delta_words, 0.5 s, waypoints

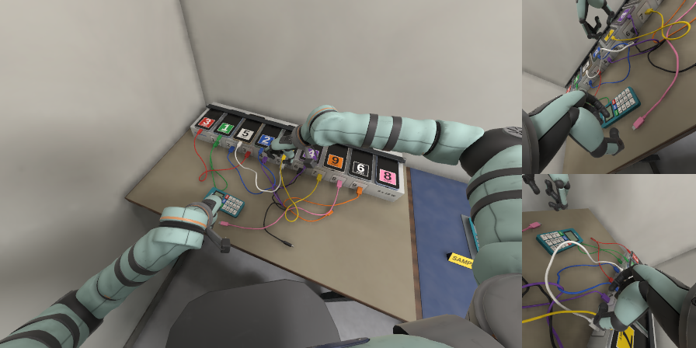R 66 456 376, 3 100 5, -90 0 44, 14, tips 14 21 91, 14 58 91, 6 36 63. L -118 498 206, -11 99 2, -19 0 -98, 12, tips 14 -22 91, 14 -57 92, 5 -37 62. Base. Head -9 46. Camera 1331, 2 82 58, 100 -2 0

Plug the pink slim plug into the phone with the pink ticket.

R right 0 tipaway 0 open 1t500499500i500500500m500500500 L right 7 down 23 away 1 close 5t500496499i500503499m501500500 B500500500
